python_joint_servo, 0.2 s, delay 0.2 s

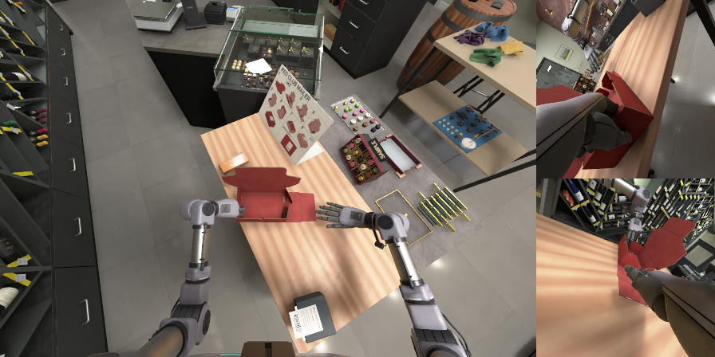R joints -11 33 103 73 -72 -69, 360 -308 926, 4 11 -99, 34 93 12, 29, tips 56 104 74, 30 143 97, 5 153 102, -20 145 97, -44 122 86. L joints -2 -1 103 38 -84 -99, 424 155 919, 36 -4 -93, 6 100 -1, 7, tips 15 -51 123, 23 -74 125, 5 -73 125, -12 -42 54, -28 -40 51. Torso joints 639. Base. Head 0 66. Camera 220 0 1729, 41 0 -91, 0 -100 0
right.servo_j([-0.192, 0.571, 1.806, 1.266, -1.255, -1.206])
right.gripper.move(0.029)
right.move_thumb(0.056, 0.104, 0.074)
right.move_index(0.030, 0.143, 0.097)
right.move_middle(0.005, 0.153, 0.102)
right.move_ring(-0.020, 0.145, 0.097)
right.move_little(-0.044, 0.122, 0.086)
left.servo_j([-0.038, -0.021, 1.794, 0.666, -1.467, -1.732])
left.gripper.move(0.007)
left.move_thumb(0.015, -0.051, 0.123)
left.move_index(0.023, -0.074, 0.125)
left.move_middle(0.005, -0.073, 0.125)
left.move_ring(-0.012, -0.042, 0.054)
left.move_little(-0.028, -0.040, 0.051)
torso.move(0.639)
base.move(0.000, 0.000, 0.000)
head.move(0.001, 1.153)

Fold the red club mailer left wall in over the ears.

right.servo_j([-0.195, 0.574, 1.808, 1.268, -1.253, -1.204])
right.gripper.move(0.030)
right.move_thumb(0.056, 0.105, 0.074)
left.servo_j([-0.030, -0.028, 1.783, 0.657, -1.487, -1.713])
left.gripper.move(0.012)
left.move_thumb(0.015, -0.048, 0.123)
left.move_index(0.023, -0.078, 0.125)
left.move_middle(0.005, -0.077, 0.125)
left.move_ring(-0.012, -0.043, 0.054)
head.move(-0.001, 1.153)
